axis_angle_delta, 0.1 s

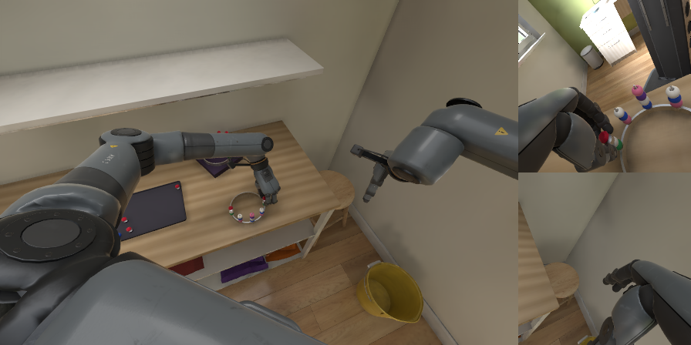R 521 -145 1073, 0 0 -100, 96 -28 0, 96, tips 17 -13 122, 29 106 123, 6 107 125, -18 107 121. L 499 152 844, 1 1 -100, 54 84 1, 13, tips 16 -31 123, 25 -62 125, 6 -59 124, -13 -42 57. Camera 122 27 1500, 58 23 -78, 36 -93 0

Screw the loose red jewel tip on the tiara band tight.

right position: 0.0 0.0 0.0; rotation: -0.67 -0.73 0.07 0.1
left position: -0.2 0.1 -0.2; rotation: -0.01 -0.01 1.00 23.2; gripper: 2.0; thumb: 0.0 0.3 0.0; index: 0.0 -0.3 0.0; middle: 0.0 -0.5 0.0; ring: 0.0 0.2 0.6
